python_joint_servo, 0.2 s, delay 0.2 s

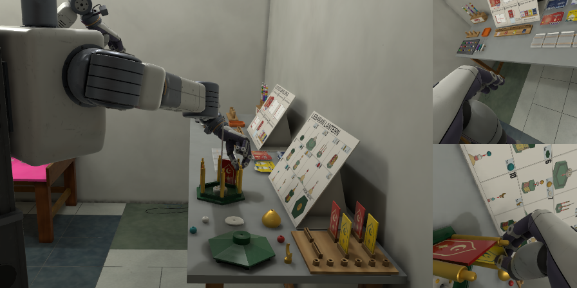R joints 77 -8 -101 32 49 -103 73, 644 -119 93, -40 -44 -80, 73 -68 1, 0, tips 15 41 124, 23 54 125, 6 53 125, -10 43 56, -22 41 51. L joints 64 64 -23 112 70 -104 31, 503 368 404, 0 0 -100, -100 0 0, 96, tips 15 12 123, 21 -106 124, 4 -106 125, -13 -107 122, -28 -104 102. Torso joints 695. Base. Camera -420 -868 528, 75 60 -27, 63 -77 4
right.servo_j([1.336, -0.138, -1.762, 0.561, 0.848, -1.796, 1.273])
right.gripper.move(0.000)
right.move_thumb(0.015, 0.041, 0.124)
right.move_index(0.023, 0.054, 0.125)
right.move_middle(0.006, 0.053, 0.125)
right.move_ring(-0.010, 0.043, 0.056)
right.move_little(-0.022, 0.041, 0.051)
left.servo_j([1.117, 1.114, -0.406, 1.955, 1.227, -1.815, 0.538])
left.gripper.move(0.096)
left.move_thumb(0.015, 0.012, 0.123)
left.move_index(0.021, -0.106, 0.124)
left.move_middle(0.004, -0.106, 0.125)
left.move_ring(-0.013, -0.107, 0.122)
left.move_little(-0.028, -0.104, 0.102)
torso.move(0.695)
base.move(0.000, 0.000, 0.000)

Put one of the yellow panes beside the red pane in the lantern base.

right.servo_j([1.333, -0.141, -1.763, 0.554, 0.847, -1.791, 1.272])
right.move_thumb(0.014, 0.040, 0.124)
right.move_index(0.023, 0.055, 0.125)
right.move_middle(0.006, 0.054, 0.125)
right.move_little(-0.021, 0.041, 0.052)
